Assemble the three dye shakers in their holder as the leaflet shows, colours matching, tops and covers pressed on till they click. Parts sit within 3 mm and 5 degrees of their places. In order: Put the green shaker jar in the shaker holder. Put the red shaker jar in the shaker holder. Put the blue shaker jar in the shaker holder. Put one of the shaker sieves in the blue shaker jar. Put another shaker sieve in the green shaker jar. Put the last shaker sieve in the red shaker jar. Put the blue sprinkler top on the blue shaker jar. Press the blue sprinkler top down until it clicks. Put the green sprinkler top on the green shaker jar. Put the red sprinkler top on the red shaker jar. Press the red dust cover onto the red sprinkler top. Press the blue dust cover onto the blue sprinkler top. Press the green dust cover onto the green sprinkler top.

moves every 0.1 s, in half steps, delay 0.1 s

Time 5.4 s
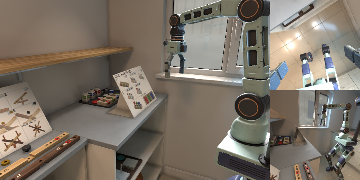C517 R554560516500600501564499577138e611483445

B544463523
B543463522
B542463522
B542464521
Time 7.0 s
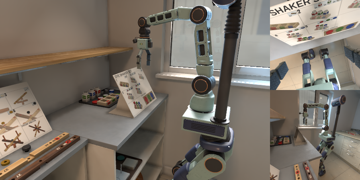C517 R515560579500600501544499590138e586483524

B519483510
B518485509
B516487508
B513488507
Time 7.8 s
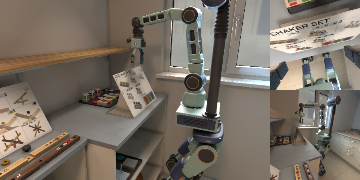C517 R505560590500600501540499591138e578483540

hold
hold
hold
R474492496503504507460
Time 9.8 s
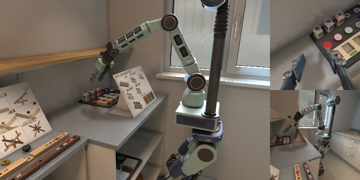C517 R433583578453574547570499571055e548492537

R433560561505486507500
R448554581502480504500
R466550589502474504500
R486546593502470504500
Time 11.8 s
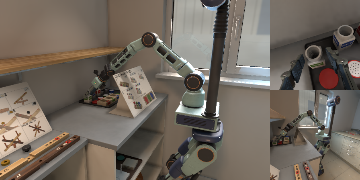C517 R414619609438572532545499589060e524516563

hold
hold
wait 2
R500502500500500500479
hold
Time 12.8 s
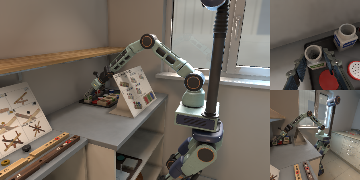C517 R413621609438572532545499589043e522518562

R500496500500500500495
R500484500500504500500
R501470502500508500500
R508466503500518500500
R518470507501528502500e496484450
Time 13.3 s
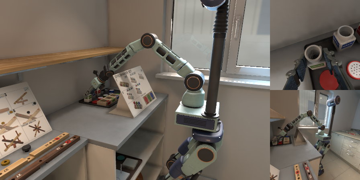C517 R413617609439572533548499588043e523516561

R525478507501536502500e491488439
R531482506500538500500e488492436
R535486505502538499500e488496442
R535490505502538499500
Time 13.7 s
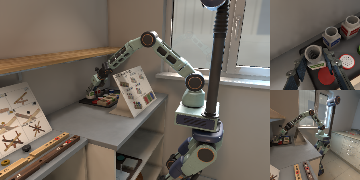C517 R418612611448572547567500574043e522513550

R535492505500540500500
R534494503500540500500
R534496503502538499500
R534496503502538499500
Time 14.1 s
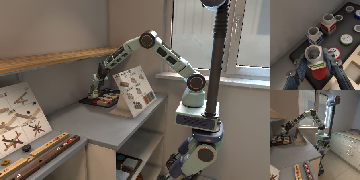C517 R426610612464572560586500551043e520514541

R534494503502538499500
R536498502500538500500
R535500505501538502500
R534500503503538501500
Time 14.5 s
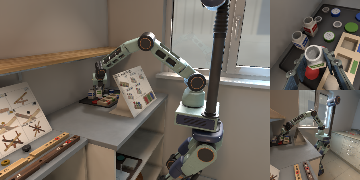C517 R433610612483571568597500525043e517517537

R533500501502536499500
R534500503502536499500
R534500503500538500500
R531500502500538500500
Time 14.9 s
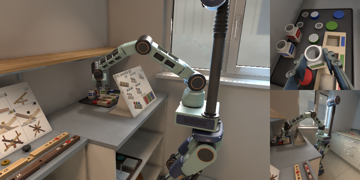C517 R441610613502570571600500496043e513522536

R529500503499536498500
R528502503497534499500
R523502503498528501500
R516502502498522501500
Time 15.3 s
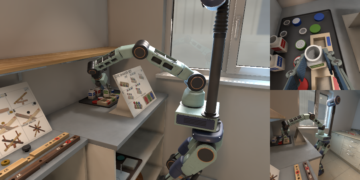C517 R447610614522571567595500469043e509529538

R509502501498514501500
hold
hold
R498504501502498499500
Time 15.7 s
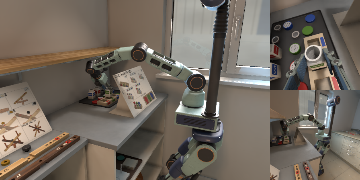C517 R450610614529572563591500459043e508532540

R496510500502496499500
R497516499
R500518500
R500520500
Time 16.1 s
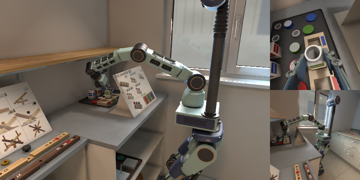C517 R449612614528571564592500460043e508533540

R500522500
R500522500
R500518500
R500510500
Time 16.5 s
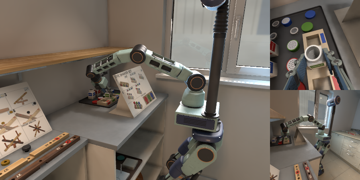C517 R449617614528571564592500460043e507535540

R500506500
hold
hold
hold
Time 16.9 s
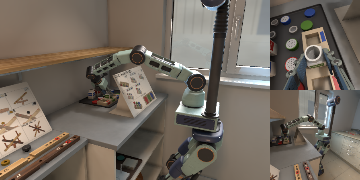C517 R449619614528571564592500460043e506536540

R500500500500500500510
R500500500500500500508
hold
hold
R500490500500498500500
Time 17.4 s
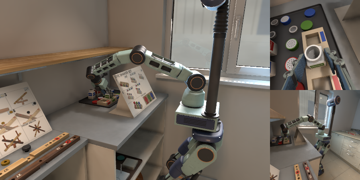C517 R449619614528572564592500460051e506536540

R500476500500494500500
R502466504502486499500
R505464507502476499500
R506466515502468499500
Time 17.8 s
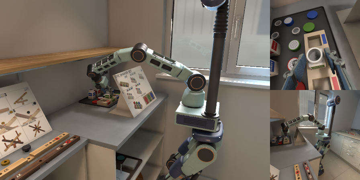C517 R449614614524571566594500465051e508531539

R505470522503464501500
R501480528502464499504e538446503
R492486532500462500500
R485490535500462500500
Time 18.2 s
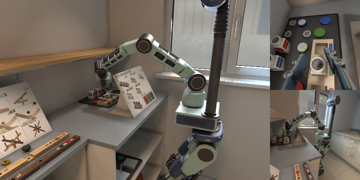C517 R450608618507570571600500490051e516518537

R483492531500464500500
R481496532500462500500
R479496533498462501500
R480496530498462501500
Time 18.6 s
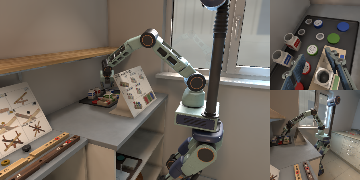C517 R446607626486570570598500519055e522512540

R480498530500462500500
R480498530500462500500
R481500528499462498500
R482500529498462501500
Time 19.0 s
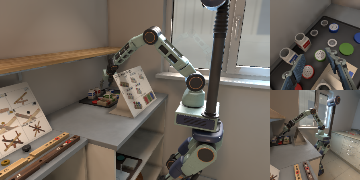C517 R442606632467570563589500546055e526508547

R484500529498462501500
R486502528500462500500
R485504526500462500500
R484506524498462501500
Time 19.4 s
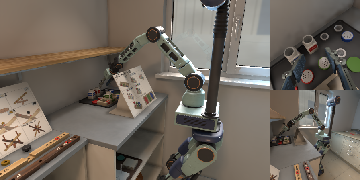C517 R438606638451571551572499569055e533507562

R486504523498462501500
R489502520498466501500
R490500517498472501500
R494500511501480502500
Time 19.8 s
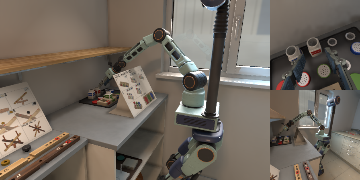C517 R436607643440571536551499586055e545512585

R498500505
hold
hold
hold
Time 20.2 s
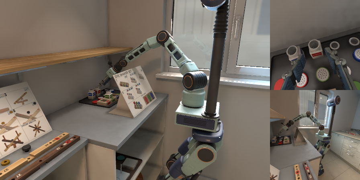C517 R435607645436570531543499590055e551515593

R489512505
R478526509
R468538516
R464542518
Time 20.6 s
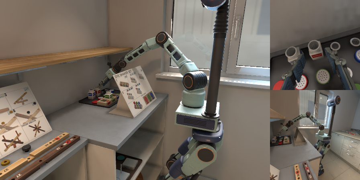C517 R433610646436570531544499590055e548518594

R464542518
R468538516500500500500
R477526512
R486516508
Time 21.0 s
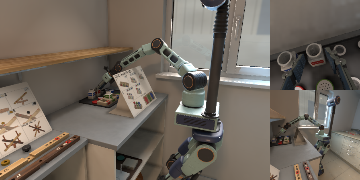C517 R425618650437571531543500590055e542529597

R493506503
hold
hold
R500498500500500500484
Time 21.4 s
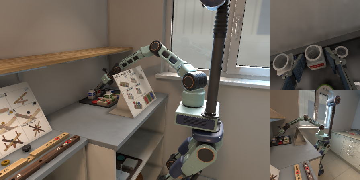C517 R423621651436571531544499590055e540532598

hold
hold
hold
hold
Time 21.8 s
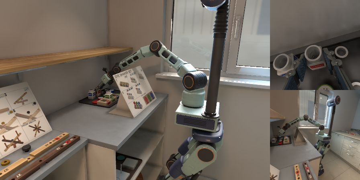C517 R423621651436571531544499590043e540532598

hold
R500498500500500500495
R500488500500502500500
R502476499500508500500
R511470489500518500500e487458460
R520470481500526500500e472440429
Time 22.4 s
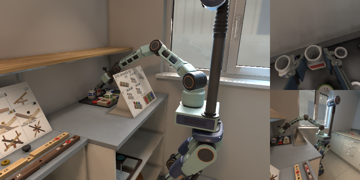C517 R423618651437571533546500589043e539530596

R524472470500534500500e455434395
R527474460500538500500
R526480454501540497500
R524484449501540497500
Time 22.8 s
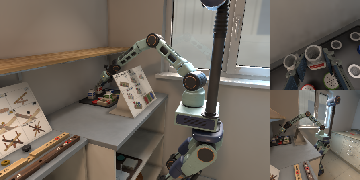C517 R428613644445570545564501576043e532517577

R519490442502540499500
R515494439502540499500
R511496439502540499500
R506500439502540499500
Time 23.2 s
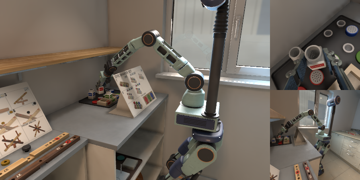C517 R432610632461570559584500554043e524513554

R503502436502540499500
R500502435502538499500
R500502439502538499500
R502502443502538499500
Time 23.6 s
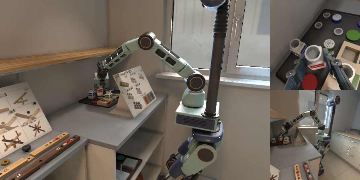C517 R433609619480570569596500527043e518517542

R505502441502538499500
R509502444503538501500
R514502452500538500500
R519504459500538500500
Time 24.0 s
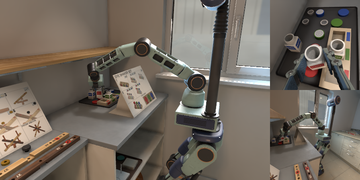C517 R434610606501569573600500499043e511526535

R523502468500538500500
R527500476497536499500
R526500484496532500500
R522502491496526502500
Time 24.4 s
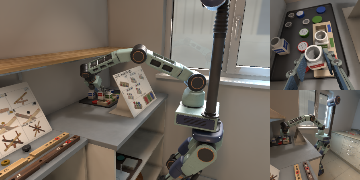C517 R439610599521569569596500471043e506535534

R514502496498516501500
R504500500
hold
hold
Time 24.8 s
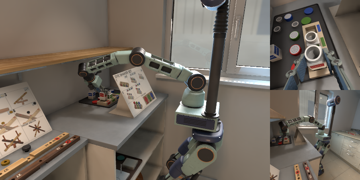C517 R442610598529571564591500459043e505538536

R500504500500498500500
R500510500500496500500
R500514500
R498516501
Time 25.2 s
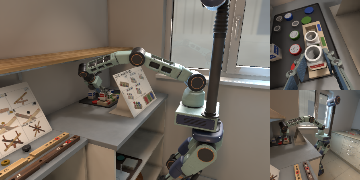C517 R442612598528571565592500460043e505538536

R500520500
R500522500
R500522500
R500520500
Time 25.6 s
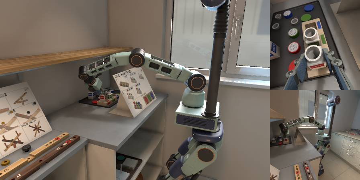C517 R442616598528571565592500460043e504540536

R500512500
R500506500
hold
hold
